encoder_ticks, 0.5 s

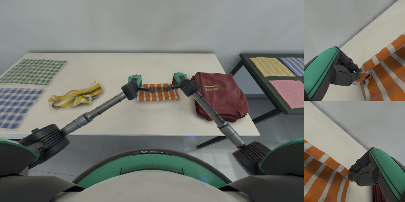R joints 15 26 -29 99 -2 -45 36, 564 -152 860, 36 4 -93, 93 9 37, 0, tips 15 38 125, 22 50 126, 3 52 126, -13 47 122, -28 49 109. L joints 29 29 -54 98 -11 -56 63, 549 81 856, 36 -1 -93, -93 4 -36, 0, tips 14 -38 125, 21 -49 125, 2 -49 125, -12 -46 121, -28 -49 109. Torso joints 327. Base. Head 0 54. Camera 93 0 1371, 54 0 -84, 0 -100 0
2219,2344,1716,3173,2029,1540,2459,0,15,38,125,22,50,126,3,52,126,-13,47,122,-28,49,109,2379,2381,1437,3164,1924,1414,2763,0,14,-38,125,21,-49,125,2,-49,125,-12,-46,121,-28,-49,109,327,0,0,2048,2048,2666

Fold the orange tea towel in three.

2093,2310,1759,3176,1854,1684,2536,0,20,77,105,19,29,116,5,41,120,-13,46,122,-28,49,109,2294,2390,1414,3166,1718,1470,2899,0,20,-75,106,19,-28,115,5,-40,120,-12,-47,122,-28,-49,109,327,0,0,2048,2048,2666
